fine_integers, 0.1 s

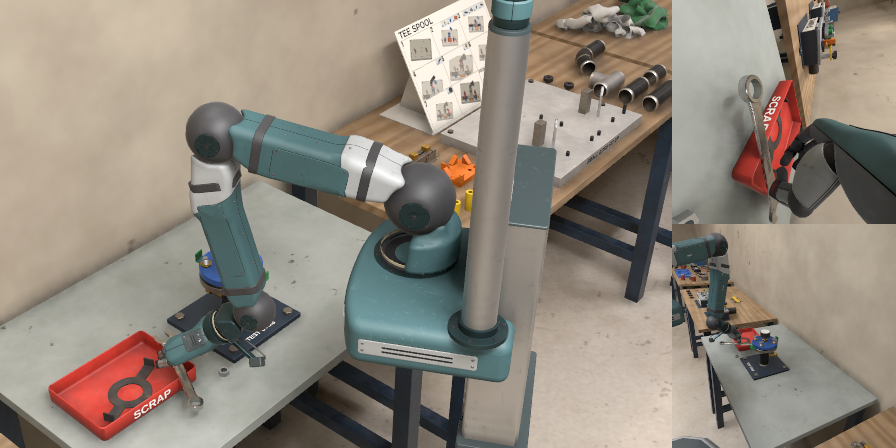R 513 -20 57, 44 -50 -75, 75 66 0, 0, tips 18 37 107, 19 56 108, 7 43 74. Base. Camera -112 1333 1333, 19 -81 -55, -97 -23 0
51333,-1982,5711,10074,22318,-3837,0,1756,3665,10671,1886,5620,10786,659,4303,7382,0,0,0

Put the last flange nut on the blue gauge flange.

50542,-2486,6510,11570,22553,-3398,1665,1675,2538,10638,1711,6902,10728,655,4317,7421,3,0,-3
